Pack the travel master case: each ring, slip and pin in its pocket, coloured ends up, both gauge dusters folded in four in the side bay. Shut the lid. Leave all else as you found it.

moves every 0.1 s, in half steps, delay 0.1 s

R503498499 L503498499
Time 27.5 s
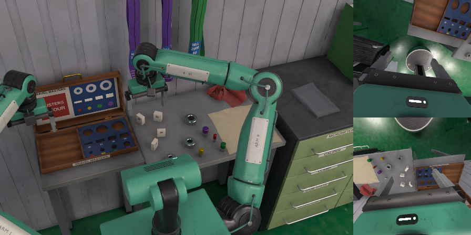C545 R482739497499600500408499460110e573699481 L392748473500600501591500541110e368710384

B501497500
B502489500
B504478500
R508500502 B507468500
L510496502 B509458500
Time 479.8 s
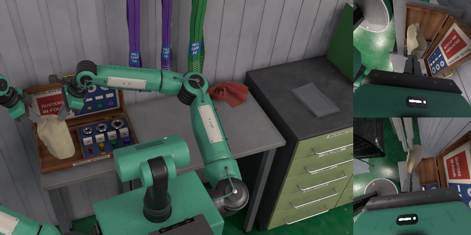C545 R403760506447584486465493594003e522735520 L386758500542588522466493594002e348729398

hold
hold
hold
hold
hold
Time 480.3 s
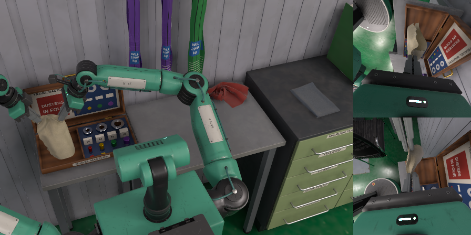C545 R403760506447584486465493594003e522735520 L386758500542588522466493594002e348729398

hold
hold
hold
L503498499
R503502499501500503500 L502502501
R503508503 L501506503
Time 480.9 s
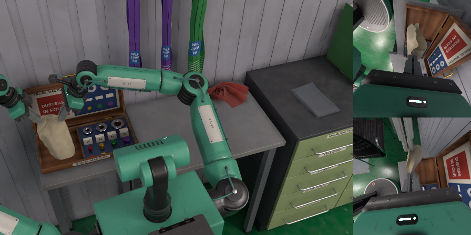C545 R403760506447584487465493594003e522735520 L386758500542588522466493594002e348729398

R503516508502500501500 L501514507502500501500
R502522510504500502500 L501522512504500502500
R500526513504500502500 L500526513504500502500
R499526517504500502500 L499526517504500502500
R497526521506500501500 L497526521504500502500
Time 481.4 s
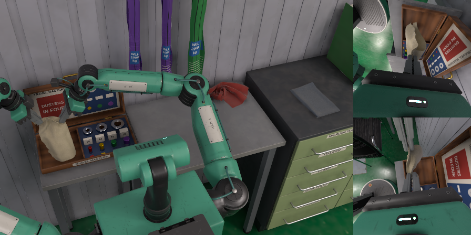C545 R402766510446583489466490594003e523737521 L385763503541588524466490594002e347731400

R496524522 L494524522505498503500
R494522523505498503500 L494522523505498503500
R494520523505498503500 L495520524506500501500
R495520524505500503500 L495520526e504504520
R495522524505500503500 L493520525505500503500
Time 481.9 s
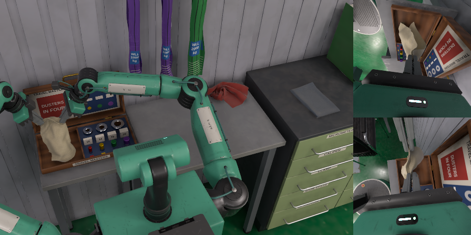C545 R400773516445583492466486593003e522741522 L383770510540587528466486593002e346734403

R495522526505500503500 L493520525507498503500
R495522526505500503500 L494522523507498503500
R494522523507500503500 L494522523507500503500
R494524522509500504500 L495524524507500503500
R496524522510500502500 L495524524510500502500
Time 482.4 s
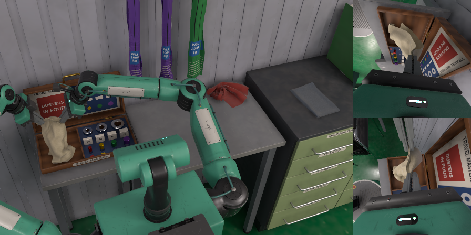C545 R397780523443582497466480592003e522745523 L381777517538587533466480592002e347736407

R498524523510500502500e499508502 L496524522510500502500
R496524522511500505500e497508503 L494524522509500504500
R496524522511500505500 L494524522511500505500
R496526522512498503500 L496524522512498503500
R495526520510498502500 L494524522512498503500
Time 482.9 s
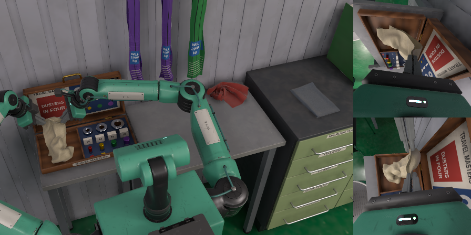C545 R396787530440580505467470590003e522747524 L379784524535584541467470590002e346739409

R495526520511500505500 L495526520511500505500
R497524521511500505500 L497526521511500505500
R500522520511500505500 L498522519512500503500
R499522517510500502500 L499520517510500502500e500508509
R499516511508500502500 L499514511507500503500
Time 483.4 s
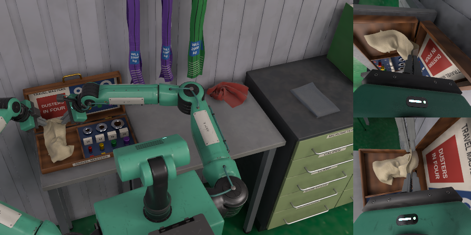C545 R394794536437577512468461586003e522751525 L377791529532581549468461586002e345743410

R500508504505500503500 L501508507505500503500
R502502501
hold
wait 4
R503496499 L501496498
hold
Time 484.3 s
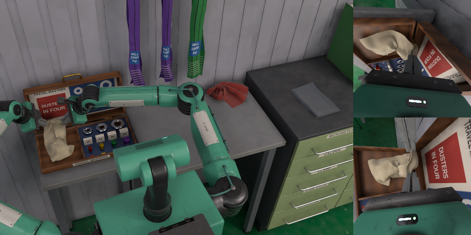C545 R393796537436576514469458585003e521752525 L377793531531580551469458585002e345743411

hold
hold
R503494497500500500500 L503496497502500501500
R503490495496500498500 L504492495504500502500
R504482491493500497500 L503484493509498504500
R506474487490500498500 L503478493513498506500
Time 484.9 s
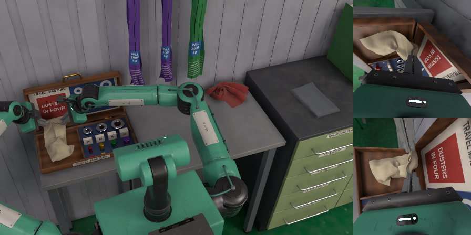C545 R393795537437577513469460586003e521751525 L377793530531579553469456584002e345743410

R507468485488500497500 L506474492515500507500
R507466485487500494500 L507474490515500507500
R508464484487500494500 L505472489515498507500
R508464482487500494500 L505472489514498509500
R510462478487500494500 L508468488514498509500
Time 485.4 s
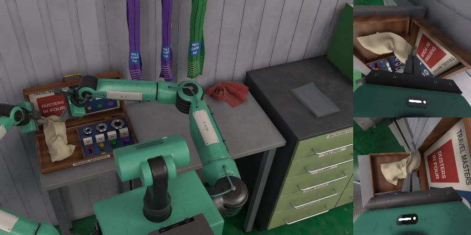C545 R395787533441581504467471590003e520749524 L377786528525573563471443577002e343742403

R509462476489500495500 L509464485514498509500
R510462474490500493500 L509462480509496509500e503480479
R511464472491500491500 L511460476501496507500e508472484
R513466473493500492500 L513458473494494508500
R511466472492500494500 L513460471490494507500
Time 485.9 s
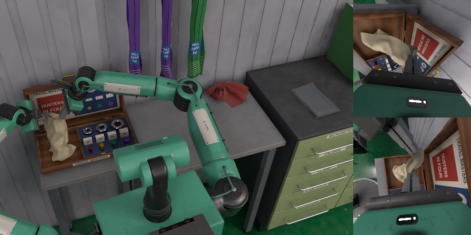C545 R397777526446584496466483592003e518745522 L379777523518571569473436572002e344737396

R511466472492500494500 L513462471489494506500
R511466472493500492500 L512462470489494506500
R511466472493500492500 L512460470489494506500
R512468470492500494500 L512460468489492506500
R513470466492500494500 L514462469487494505500
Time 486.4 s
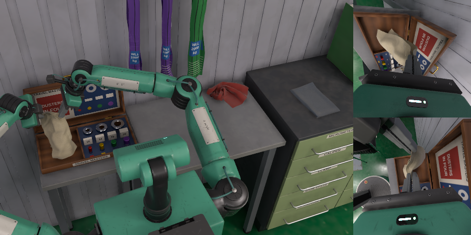C545 R399769519452587490465492593003e517740520 L382767515510578562472443577002e346730394

R514474465492500494500 L515464467487494505500e517468497
R515480463492500494500e499484493 L515470463489494506500
R517486459494500495500 L516474457489496506500
R518488457494500495500 L517480455489496504500
R518492457494500495500 L517486455490496502500
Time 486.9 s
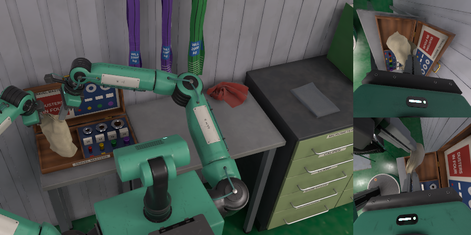C545 R402763509456589484465500594003e517735518 L386759505503585553471450581002e350723391

R517492459493500497500 L517490453490498502500
R517492459493500497500 L518490451491498500500
R518492457494500495500 L520490452491498500500
R518492457494500495500 L519490454490498502500e506490483
R516494461495500497500 L518490456490498502500e508488484
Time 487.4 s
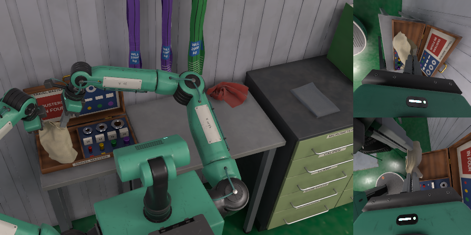C545 R406762498460589479466507594003e519733518 L390757493501589546469457585002e350722385

R513494466495500497500 L517490459493498501500
R512494475 L512494470495498502500
R508496484 L506496483496500500500
R505498494498500499500 L506496492
R503500497
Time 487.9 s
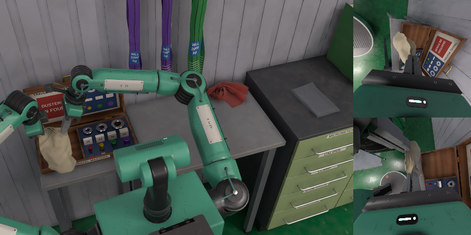C545 R409761491462589477466510593003e519732517 L392755485500591541468461586002e351720381

hold
L503498499
hold
hold
hold
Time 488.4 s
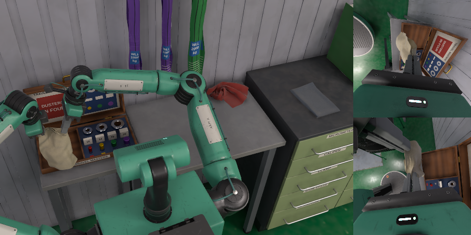C545 R409761491462589476466511593003e519732517 L393755485500591541468461586002e351720381

hold
hold
hold
hold
hold
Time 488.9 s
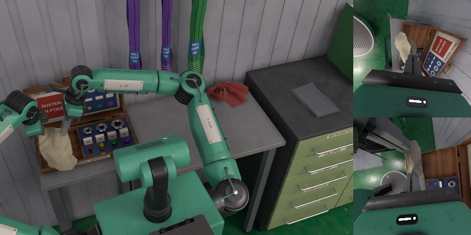C545 R409761491462589476466511593003e519732517 L393755485500591541468461586002e351720381

hold
hold
hold
hold
hold
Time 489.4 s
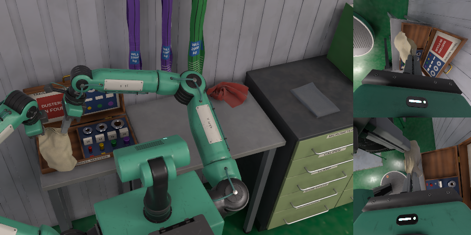C545 R409761491462589476466511593003e519732517 L393755485500591541468461586002e351720381

hold
hold
hold
hold
hold
